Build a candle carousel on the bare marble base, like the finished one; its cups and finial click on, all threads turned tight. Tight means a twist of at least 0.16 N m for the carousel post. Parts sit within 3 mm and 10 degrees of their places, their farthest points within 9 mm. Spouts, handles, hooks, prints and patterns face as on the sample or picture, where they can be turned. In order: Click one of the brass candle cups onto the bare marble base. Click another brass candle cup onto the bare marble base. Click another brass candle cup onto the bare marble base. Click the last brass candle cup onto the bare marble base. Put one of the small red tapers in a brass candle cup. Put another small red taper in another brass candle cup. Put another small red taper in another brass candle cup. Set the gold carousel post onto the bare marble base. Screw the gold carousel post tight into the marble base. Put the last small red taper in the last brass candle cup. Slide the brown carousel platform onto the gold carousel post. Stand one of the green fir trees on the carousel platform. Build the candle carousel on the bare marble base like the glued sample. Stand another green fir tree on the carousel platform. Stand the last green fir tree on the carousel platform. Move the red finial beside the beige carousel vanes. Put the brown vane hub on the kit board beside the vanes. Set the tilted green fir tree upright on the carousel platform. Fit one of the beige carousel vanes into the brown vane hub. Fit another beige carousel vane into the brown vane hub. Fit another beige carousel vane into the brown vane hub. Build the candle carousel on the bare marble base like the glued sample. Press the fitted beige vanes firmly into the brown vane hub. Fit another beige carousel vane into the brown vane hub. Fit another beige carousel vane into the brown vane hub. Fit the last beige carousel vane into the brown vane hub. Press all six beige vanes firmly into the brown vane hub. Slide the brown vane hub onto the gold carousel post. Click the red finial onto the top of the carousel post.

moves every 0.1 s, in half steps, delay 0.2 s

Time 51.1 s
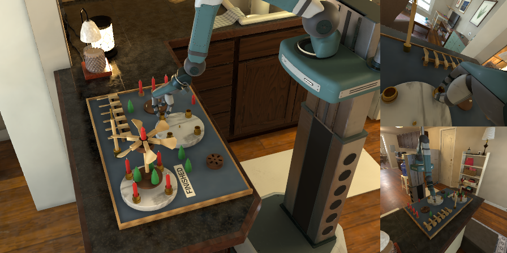C540 R473755576495599484404499527006t515531624i516560625m507545563e529619579

R500504500
R500506500
R500508500t503517494
R500510500
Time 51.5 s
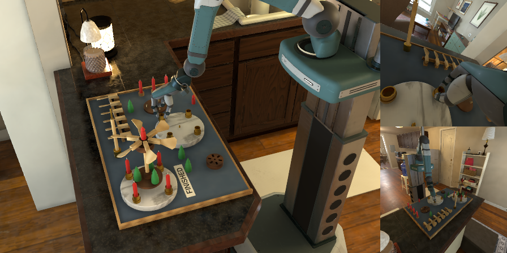C540 R472756576494599484404499527006t515531624i516560625m507545563e528620579

hold
hold
hold
R502506501t504527490i505473488m500500501
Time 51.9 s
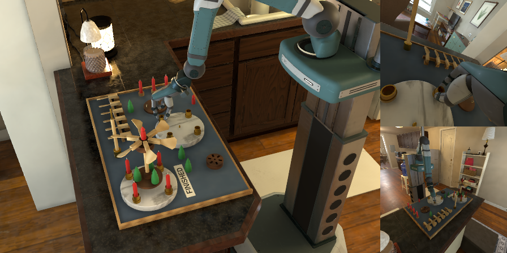C540 R472757576494599484404499527006t516531624i516560625m507545563e527622579

R502510501t506540480i508461477
R502514501t506542477i509460475
R502520501500500500500t506542477i510459475
R502524501i509459474
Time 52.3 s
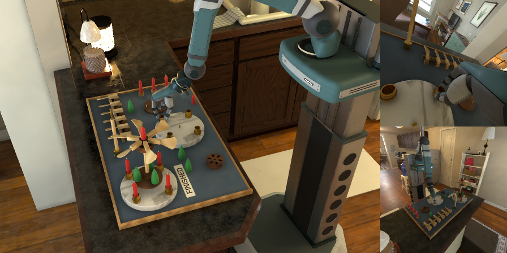C540 R472758576494599484404498527005t517532624i516559625m507545563e527622579

R502528501t504541478i509458474m500500499
hold
hold
R500516500
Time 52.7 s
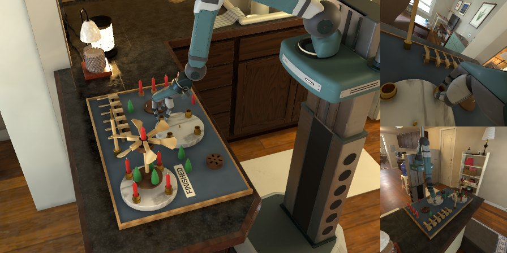C540 R472759576492598484404497527005t517532624i516559625m507545563e526624579

R500508500t503533485i507467483
R498502499t501512497i502488496
R498498499t500499500i500501500
R500498500t500497500i500503500
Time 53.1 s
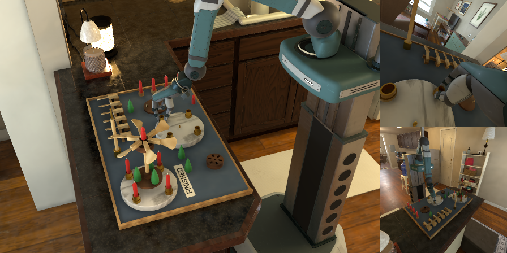C540 R472759576493599484404498527005t517532624i516559625m507545562e527623579

R500498500t501496500i500505500
Rt500494500i500508500m500499505
Rt499495500m500499504
R500494500t498498500m499498508
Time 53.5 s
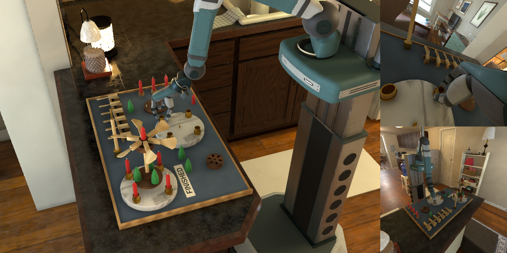C540 R472758576494599484404498527011t517528624i516564625m507545563e527622579

R499488502i499501500m499500506
R501480507m500500506
R504476518502502501500t499502500i500499500m500501504
R510480538503504499500t499501500i500499500
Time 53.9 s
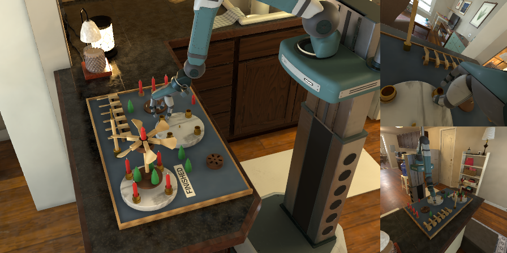C540 R472756576494599484404498527017t516524624i515569625m506543571e528621579

R514484561505508498500
R519486583505510498500i500499500
R522486598508512497500t500501500
R525486606508514497500i500499500
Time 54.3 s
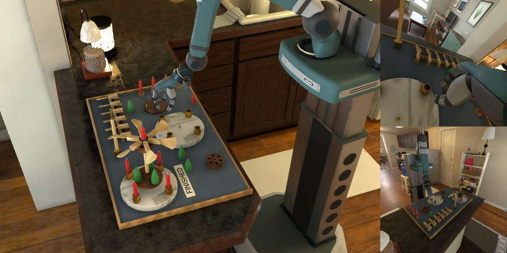C540 R474752586494599487405498531016t515525624i515569625m506543574e530617583

R524484608508514497500i500499500
R525484611507514495500t500505499i500494499m500500499
R526486609507514495500t500501500i500499500m500500501
R524486608507512495500m500500501
